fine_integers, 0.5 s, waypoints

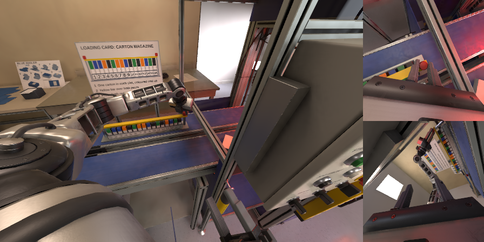R 252 43 1054, 47 84 26, -24 40 -88, 57. L 574 368 996, 48 13 -87, 25 -97 0, 21. Base. Head 36 38. Camera 109 51 1373, 64 46 -61, 59 -81 0
25201,4339,105432,-11735,5860,-760,5703,57426,36773,99621,-29497,-3705,-7870,2108,0,0,0,6281,6621

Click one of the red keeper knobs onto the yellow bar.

25232,4340,105450,-11734,5863,-757,5703,57413,36787,99822,-29523,-3702,-7832,4008,16,0,-4,6263,6622
